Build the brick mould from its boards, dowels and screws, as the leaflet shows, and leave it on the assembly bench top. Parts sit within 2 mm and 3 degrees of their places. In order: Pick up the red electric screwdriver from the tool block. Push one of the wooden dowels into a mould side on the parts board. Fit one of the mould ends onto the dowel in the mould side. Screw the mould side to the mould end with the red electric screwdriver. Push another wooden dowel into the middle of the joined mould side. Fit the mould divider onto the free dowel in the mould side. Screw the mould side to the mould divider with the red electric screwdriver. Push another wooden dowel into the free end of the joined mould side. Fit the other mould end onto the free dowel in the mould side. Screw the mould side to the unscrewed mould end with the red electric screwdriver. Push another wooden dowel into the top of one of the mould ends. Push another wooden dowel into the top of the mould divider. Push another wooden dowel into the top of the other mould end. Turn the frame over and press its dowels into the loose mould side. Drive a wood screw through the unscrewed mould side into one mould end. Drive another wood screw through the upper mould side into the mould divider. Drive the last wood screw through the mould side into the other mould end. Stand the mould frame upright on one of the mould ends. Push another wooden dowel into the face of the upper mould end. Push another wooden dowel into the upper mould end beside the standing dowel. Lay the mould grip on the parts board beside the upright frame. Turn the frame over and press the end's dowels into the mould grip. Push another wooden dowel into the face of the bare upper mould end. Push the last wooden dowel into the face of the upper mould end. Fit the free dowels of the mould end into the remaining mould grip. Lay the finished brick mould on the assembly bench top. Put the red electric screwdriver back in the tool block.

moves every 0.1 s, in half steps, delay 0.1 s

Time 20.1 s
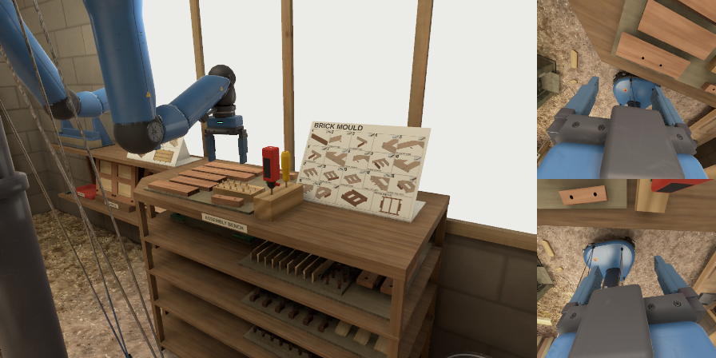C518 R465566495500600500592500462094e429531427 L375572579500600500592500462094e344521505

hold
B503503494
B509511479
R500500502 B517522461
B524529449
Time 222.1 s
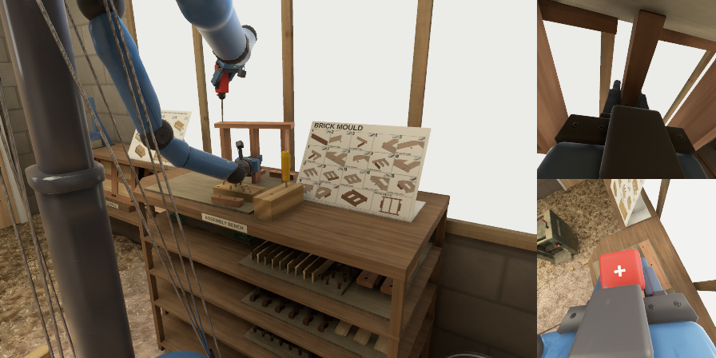C518 R446514605447568551571504570046e472486497 L482590602531500595405500531022e412546505

R496522501499502494500
R494524501499500494500
R494528501499500494500
R495528503
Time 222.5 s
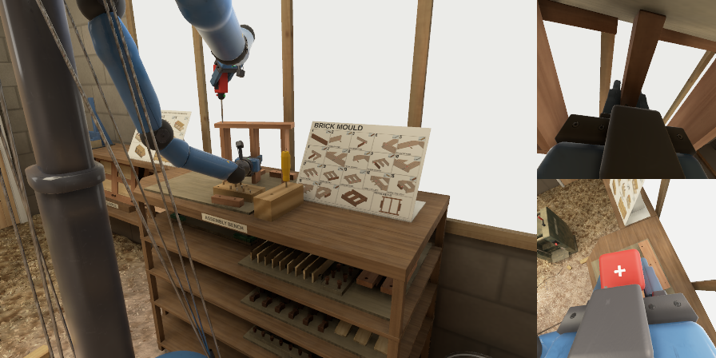C518 R445514605449569551571501570046e471487497 L482590602531500595405500531022e412546505

hold
R500528502
hold
R500528502
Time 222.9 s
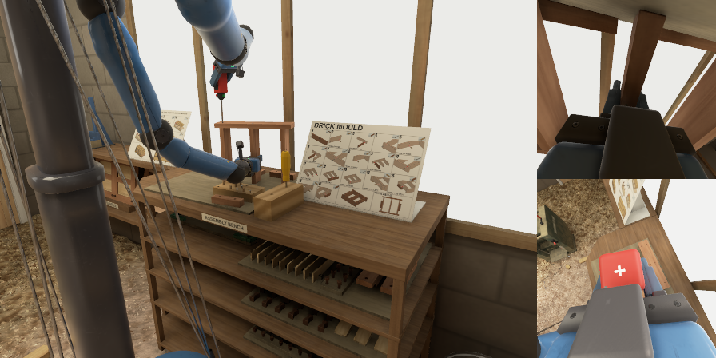C518 R445514605449569551571501570046e471487497 L482590602531500595405500531022e412546505

hold
hold
R499528504
hold
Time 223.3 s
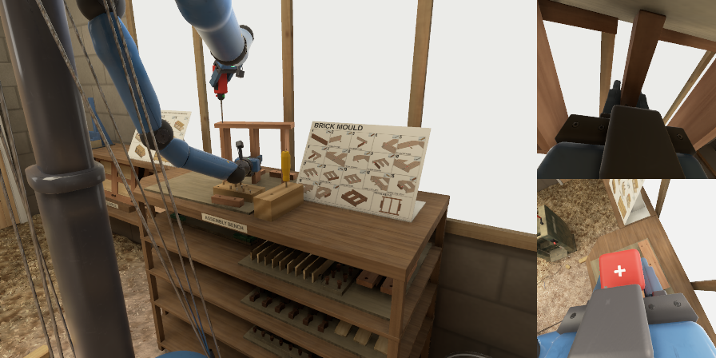C518 R445514605449570551571501570046e471487497 L482590602531500595405500531022e412546505

hold
R500528502
hold
hold
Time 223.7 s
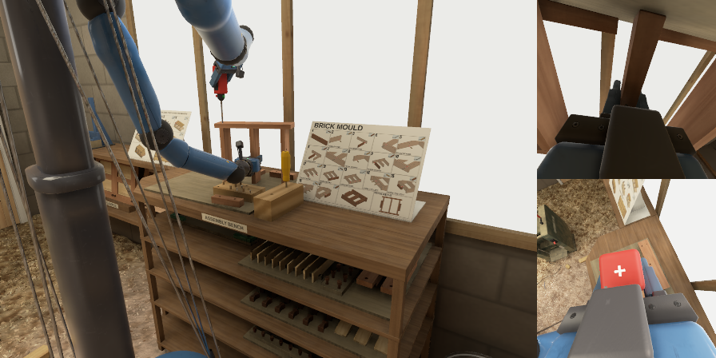C518 R445515605449569551571501570046e471487497 L482590602531500595405500531022e412546505

hold
hold
R502528502
hold
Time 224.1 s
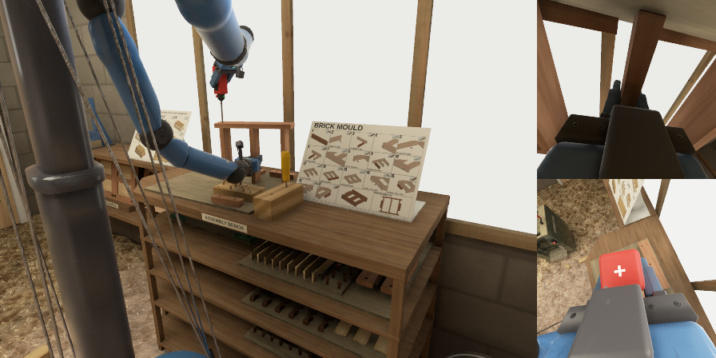C518 R445515605449569551571501570046e471487497 L482590602531500595405500531022e412546505

hold
R499528504
hold
hold
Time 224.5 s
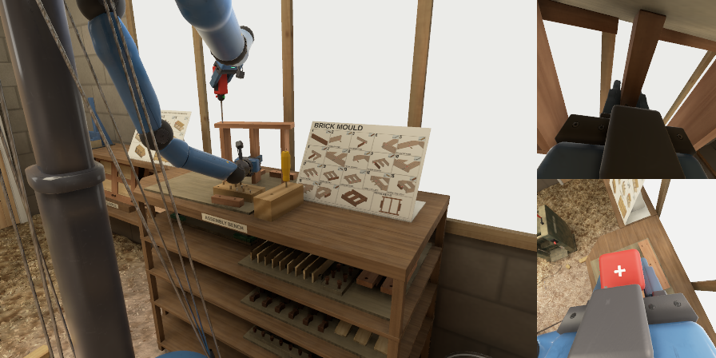C518 R445515605449569550571501571046e471487497 L482590602532500595405500532022e412546505

hold
R500528502
hold
R502530502
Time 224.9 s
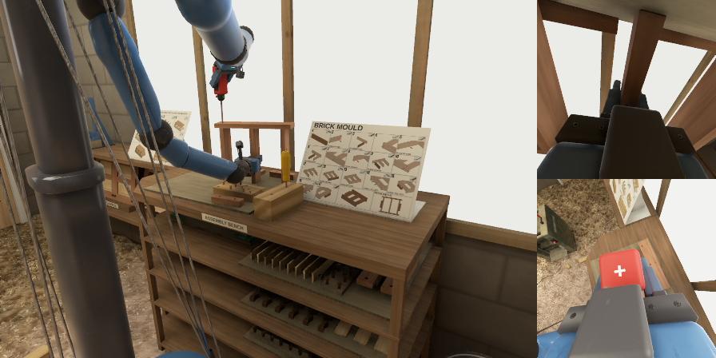C518 R445515605449569551571501571046e471487497 L482590602532500595405500532022e412546505

hold
hold
hold
R499532504
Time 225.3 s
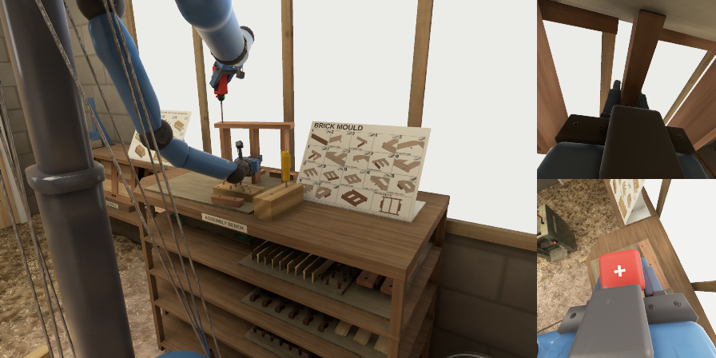C518 R445515605449569551571501571046e471487497 L482590602532500595405500532022e411546505

R499532504
hold
hold
R499532504
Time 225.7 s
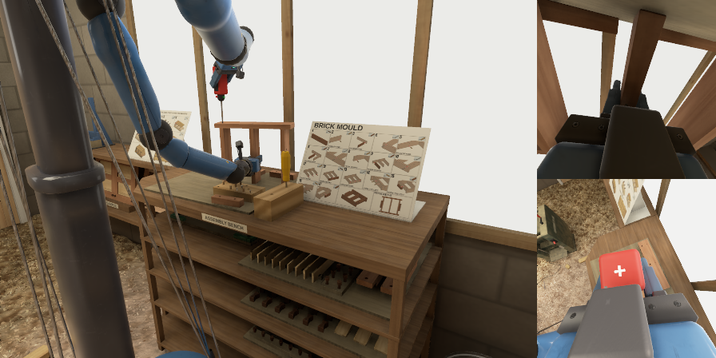C518 R445515605449569551571501570046e471487497 L482590602532500595405500532022e411546505

hold
R499532504
hold
R500532502
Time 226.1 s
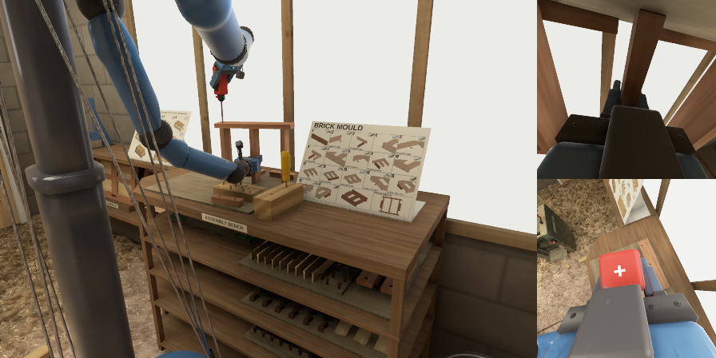C518 R445515605449570551571501570046e471487497 L482590602532500595405500532022e411546505

hold
hold
hold
R499530504
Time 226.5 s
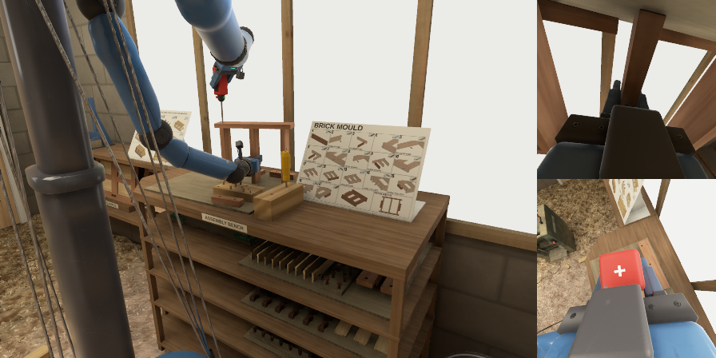C518 R445516605449569551571501570046e471487497 L482590602532500595405500532022e411546505

hold
R499532504
hold
hold
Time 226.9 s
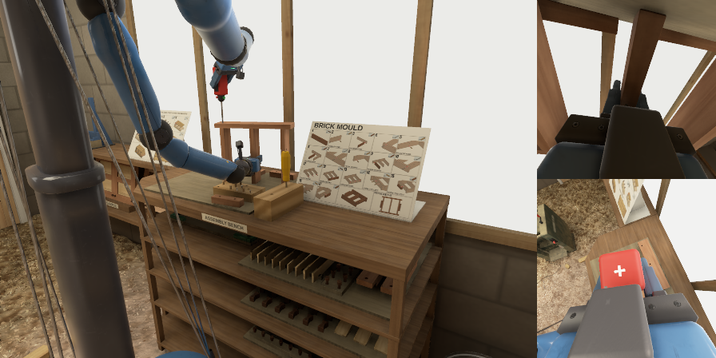C518 R445516605449570551571501570046e471487497 L482590602532500595405500532022e411546505

hold
hold
hold
hold
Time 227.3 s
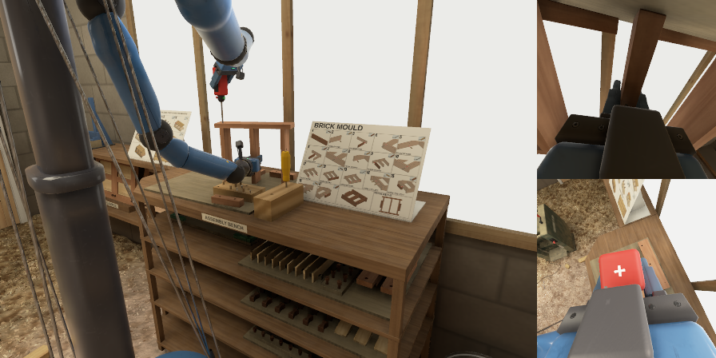C518 R445516605449570551571501570046e471487497 L482590602532500595405500532022e411546505

hold
R500532502
R500534502
hold
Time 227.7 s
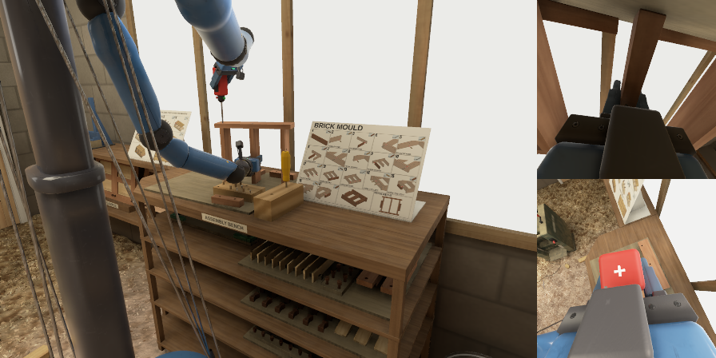C518 R445516605449569551571500571046e471487497 L482590602532500595405500532022e411546505

hold
hold
hold
hold
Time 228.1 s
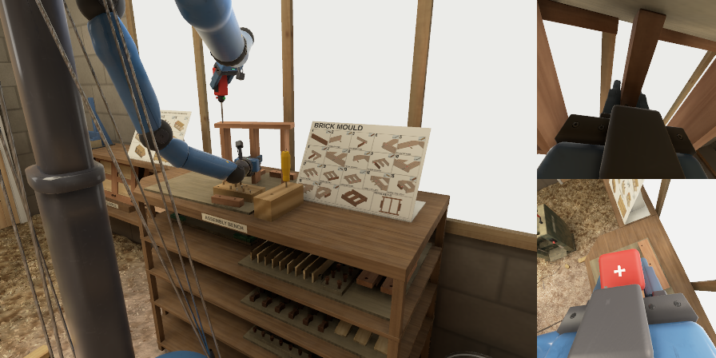C518 R445516605449569551571500571046e471487497 L482590602532500595405500532022e411546505

hold
R499534504
hold
R499536504
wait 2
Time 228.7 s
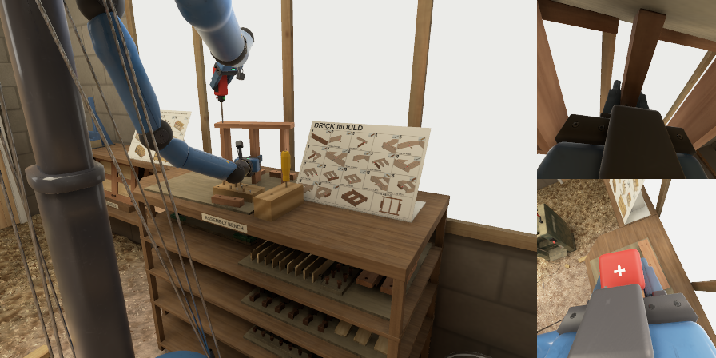C518 R445516605449569551570500571046e471487497 L482590602532500595405500532022e411546505

hold
hold
hold
hold
hold
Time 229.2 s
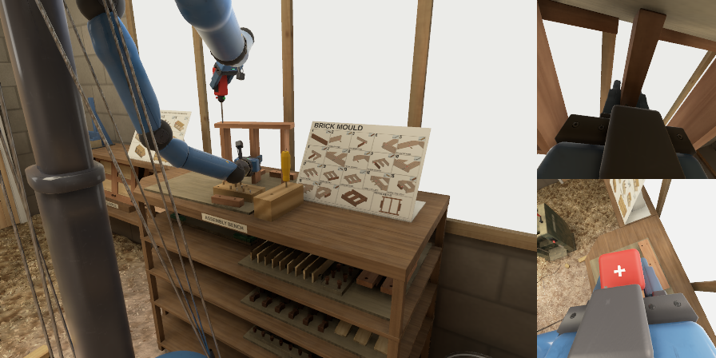C518 R445516605449569551570500571046e471487497 L482590602532500595405500532022e411546505

hold
hold
hold
hold
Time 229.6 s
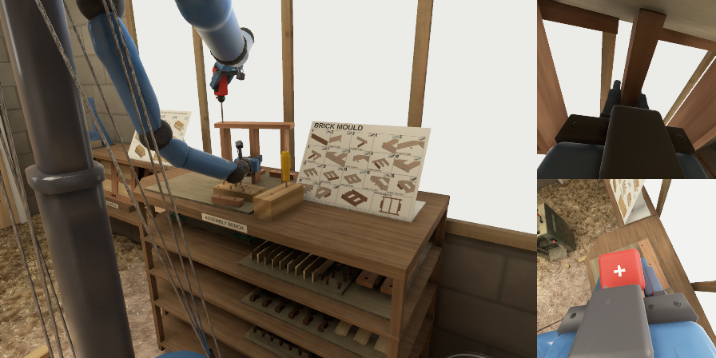C518 R445516605449569551570500571046e471487497 L482590602532500595405500532022e411546505

hold
R499516504
R501496504
R502470500498504500500
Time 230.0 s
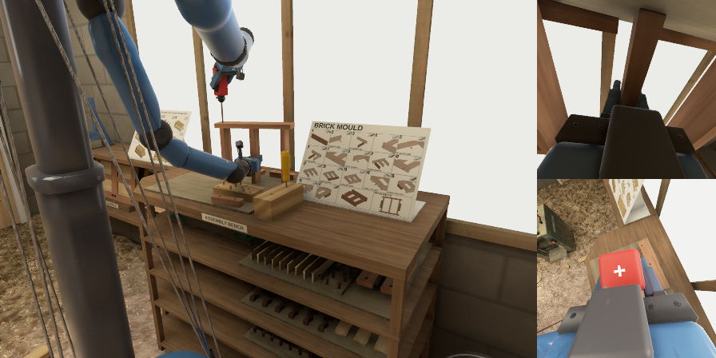C518 R445516605449570551571501570046e471488496 L482590602531500595405500531022e412546505

R508450493498506500500
R529460471498512498500
R550484448497520497500
R568500433496528499500
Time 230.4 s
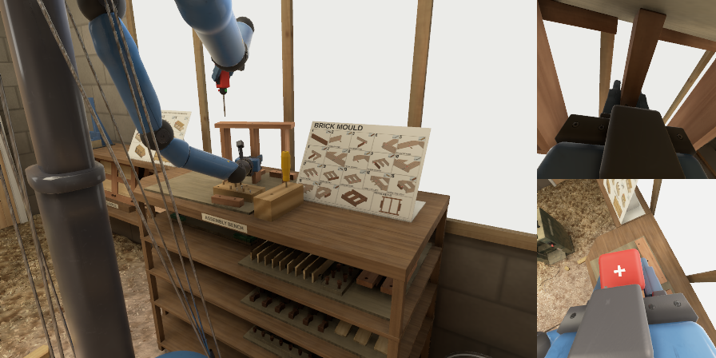C518 R451509599456572554578501563046e472496493 L482590603530500595405500530022e412546505

R580502425496532499500
R583504418495534497500
R586504416497536497500
R586504416498536500500
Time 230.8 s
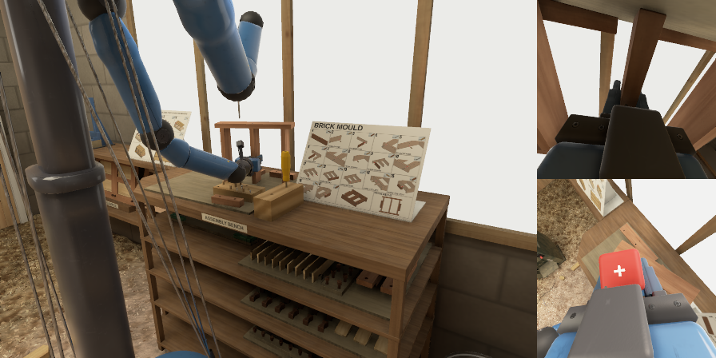C518 R469510582472574562591501540046e476514482 L482590603531500595405500531022e412546505

R586504416498536500500
R586506416498536498500 L497484497498500498500
R585508418500534498500 L491460496497500493500
R584510416500530500500 L477434501493492474500
